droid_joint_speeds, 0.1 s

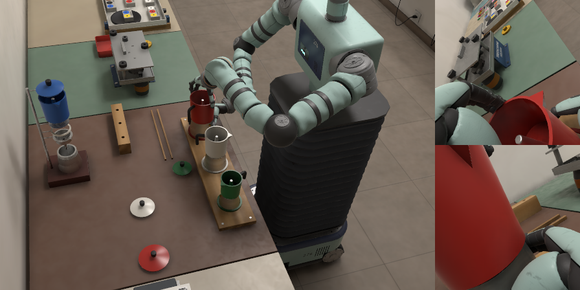R joints 30 32 -68 110 116 75 -35, 459 -21 52, 62 73 -29, 77 -64 0, 76, tips 14 -4 105, 19 84 105, 5 85 106. L joints 76 40 -62 104 -125 70 170, 458 -22 173, 0 0 -100, -37 93 0, 81, tips 13 14 101, 18 -90 104, 4 -89 105. Torso joints 271. Base. Camera 801 1167 1177, -23 -67 -70, -96 28 4

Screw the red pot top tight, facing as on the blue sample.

[0.00, 0.00, 0.00, 0.00, 0.00, 0.00, 0.00, 0.24, 0.000, 0.000, 0.000, 0.000, 0.000, 0.000, 0.000, 0.000, 0.000, 0.00, 0.00, 0.00, 0.00, 0.00, 0.00, 0.00, 0.00, 0.000, -0.017, 0.008, 0.000, -0.010, -0.010, 0.000, 0.018, 0.000, 0.000, 0.000, 0.000, 0.00]
